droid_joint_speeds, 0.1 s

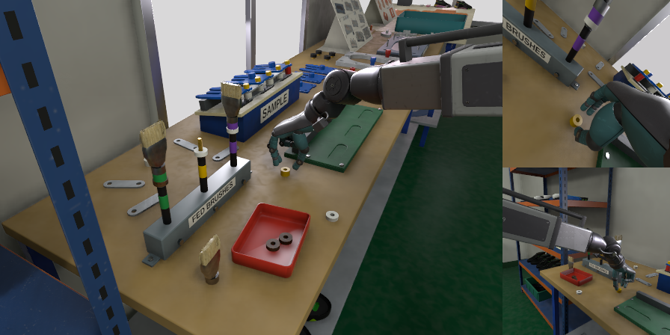R joints 18 73 85 18 -39 -29, 672 -153 32, 0 1 -100, 100 0 0, 32, tips 15 24 122, 24 71 123, 6 71 122, -9 32 79, -18 32 70. Torso joints 702. Camera 382 533 480, 42 -74 -53, -87 -49 0

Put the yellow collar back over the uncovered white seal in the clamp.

[-0.02, -0.06, 0.001, 0.01, 0.07, -0.01, 0.66, 0.000, 0.000, 0.000, 0.000, 0.000, 0.000, 0.000, 0.000, 0.000, 0.000, 0.000, 0.000, 0.000, 0.000, 0.000, 0.000]
